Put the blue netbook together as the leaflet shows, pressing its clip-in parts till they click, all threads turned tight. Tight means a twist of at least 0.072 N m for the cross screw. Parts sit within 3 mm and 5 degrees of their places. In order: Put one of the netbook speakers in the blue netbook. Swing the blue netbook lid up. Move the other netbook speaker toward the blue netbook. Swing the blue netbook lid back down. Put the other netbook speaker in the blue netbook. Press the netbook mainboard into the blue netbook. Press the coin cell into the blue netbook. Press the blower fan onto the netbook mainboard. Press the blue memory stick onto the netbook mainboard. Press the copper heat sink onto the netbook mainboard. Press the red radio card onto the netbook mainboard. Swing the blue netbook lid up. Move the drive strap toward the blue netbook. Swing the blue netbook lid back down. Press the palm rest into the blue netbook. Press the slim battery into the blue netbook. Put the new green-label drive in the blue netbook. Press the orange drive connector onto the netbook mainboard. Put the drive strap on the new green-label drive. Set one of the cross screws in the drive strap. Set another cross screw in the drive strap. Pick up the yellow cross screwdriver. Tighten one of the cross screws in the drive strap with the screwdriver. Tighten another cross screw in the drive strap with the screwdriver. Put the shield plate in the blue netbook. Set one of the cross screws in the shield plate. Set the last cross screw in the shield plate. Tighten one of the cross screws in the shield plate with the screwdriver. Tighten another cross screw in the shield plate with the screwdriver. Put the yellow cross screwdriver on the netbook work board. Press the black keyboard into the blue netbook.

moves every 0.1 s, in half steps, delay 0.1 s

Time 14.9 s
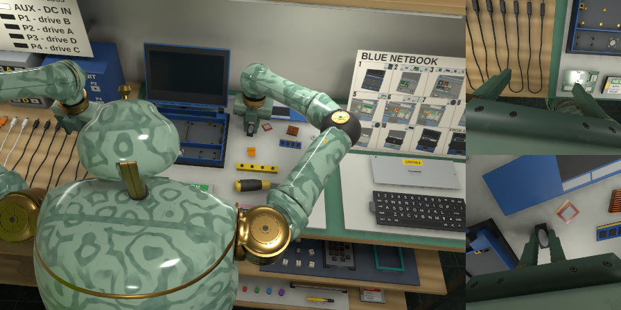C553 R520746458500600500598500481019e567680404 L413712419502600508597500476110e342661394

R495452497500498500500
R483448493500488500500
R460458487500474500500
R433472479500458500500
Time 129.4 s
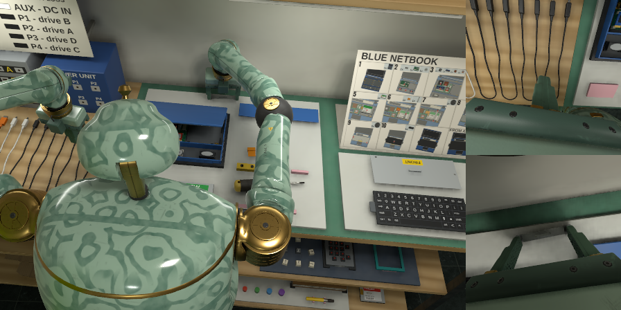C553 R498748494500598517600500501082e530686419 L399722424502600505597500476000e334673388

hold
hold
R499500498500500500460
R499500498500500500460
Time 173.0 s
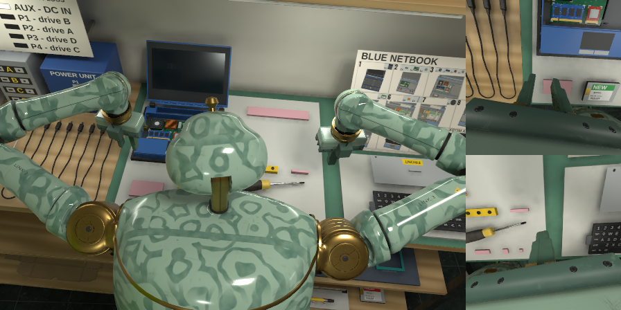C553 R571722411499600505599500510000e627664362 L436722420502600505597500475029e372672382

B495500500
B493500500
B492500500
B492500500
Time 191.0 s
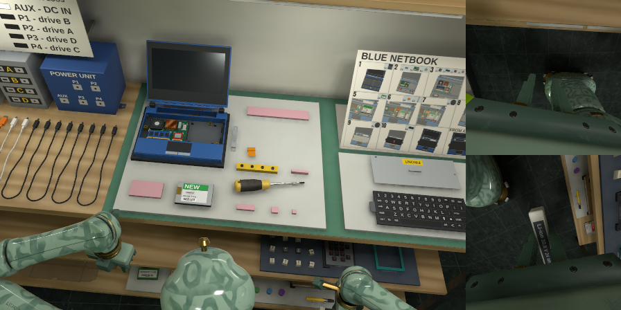C553 R585804337498600495517505598022e633738286 L432769354501600501597499475029e364727329

R510408518503492497500
R492412513503494497500
R478414511502494499500
R473416508502494499500
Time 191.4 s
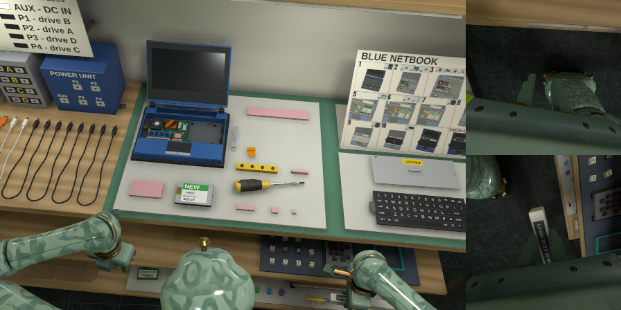C553 R587783341500600499511501599022e633735287 L432769354501600501597499475029e364727329

R475422506502496499500
R478440505
R487460504499498498500
R493480504
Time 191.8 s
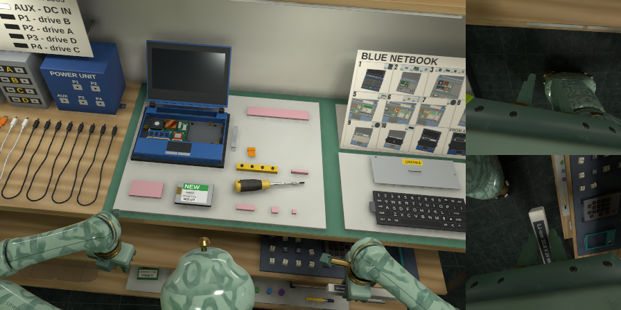C553 R582770341500600500508500600022e633732293 L432769354501600501597499475029e364727329

hold
hold
hold
R499494498502500499500 L499496498
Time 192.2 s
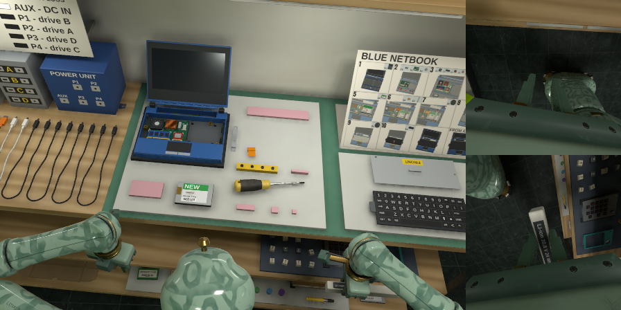C553 R581768342500600500507500600022e633731295 L432769354501600501597499475029e364727329

R499486498e499492496 L499486498e501492496
R501474497e499480496 L499474498502500499500e500480494
R501460496e497470497 L501462496e501468491
R499450496502500499500e497466499 L501454496e504462492
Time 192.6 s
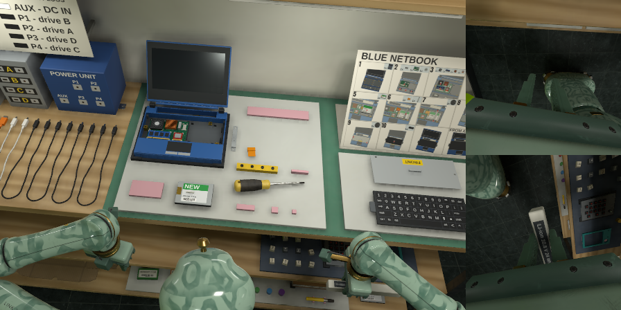C553 R582764342500600500507500600022e633729294 L432765353501600501597499475029e364725328

R499450498e496464499 L499452498e504462492
R499456498e496464499 L499456498e503462491
R499456498e495460497 L499456498e503458489
R499452498e496456495 L499452498502500499500e503452489
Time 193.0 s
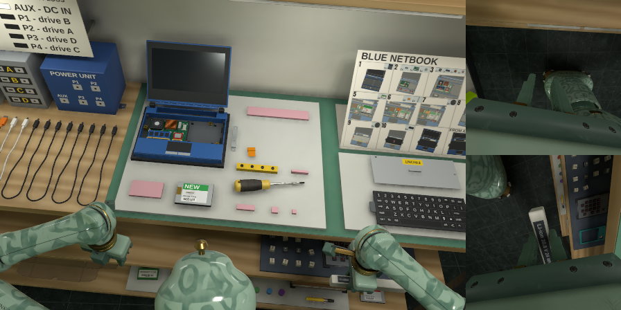C553 R581753342500600501507499600022e632719294 L432754353502600501597499475029e365714326

R500458500e496460495 L499460498e503458489
R500460500e496462495 L500462500e503462491
R501458497e496458495 L499458498e505458490
R501460497e496462495 L499460498e503458491
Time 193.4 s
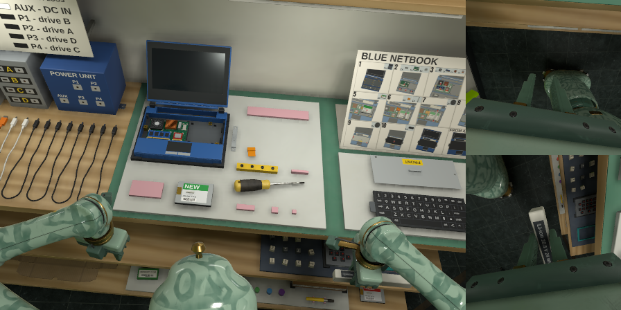C553 R581744341500600501507499600022e631711293 L432745353502600502597499474029e366705324

R500466500e497468497 L500468500e504464492
R500468500e495468497 L500468500e504468492
R499458498e494460495 L499460498e503460491
R499452498e494454495 L499454498e505452490
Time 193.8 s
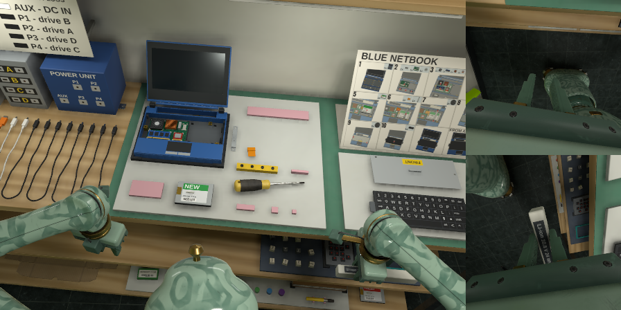C553 R582738342500600501507499600022e630706292 L432739353502600502597499475029e366699322

R500456500e494456495 L499458498e505454490
R500458500e494456495 L498460501e505454490
R500462500e494460495 L500462500498500501500e504458492
R500460500e494458495 L500460500e506456492
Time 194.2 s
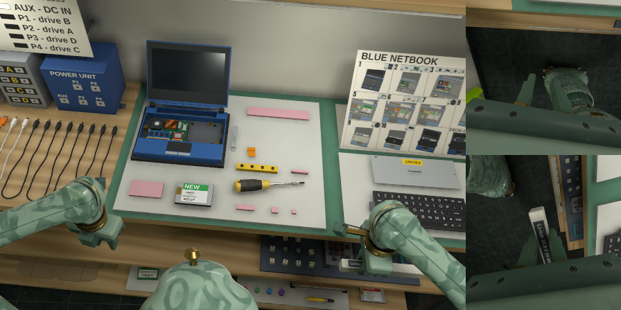C553 R581728342500600501507499600022e629696291 L432730353502600502597499475029e367690320

R500464500e494458495 L500466500e505456490
R500474500499500498500e495466497 L500476500e504466492
L498488501e501486496
Le499496498
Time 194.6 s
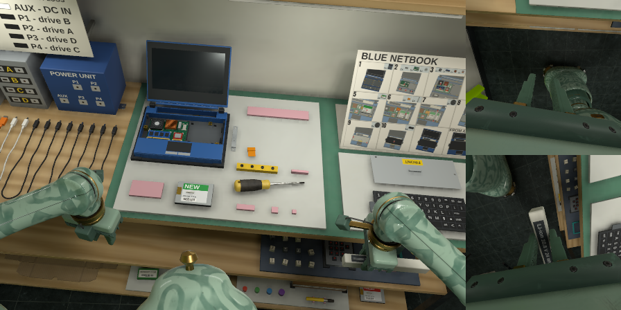C553 R581723342501600500507500600022e628687290 L432724353501600501597499475029e368681319

R500498500500500500500 L500500500
L501498497500500500500
hold
hold
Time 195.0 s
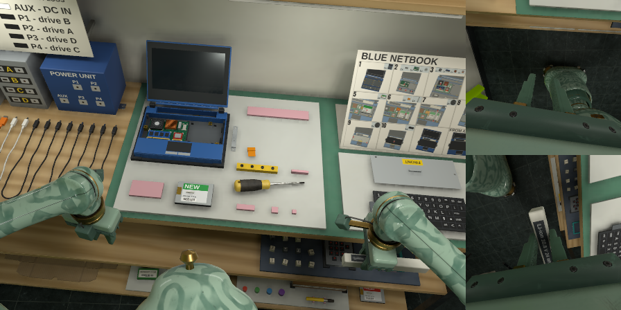C553 R581723342501600500507500600022e628688290 L432724354501600501597499475029e368681319

L500498500
B502501500
B505502500
B507502500
B509503500
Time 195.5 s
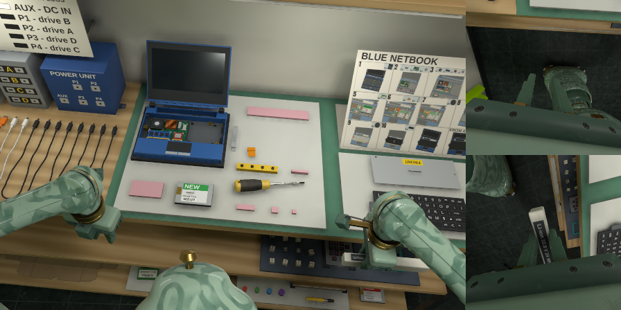C553 R581723343500600500507499600022e628688291 L432724354501600501597499475029e368681320

B512504500
B514504500
B516505500
B518506500
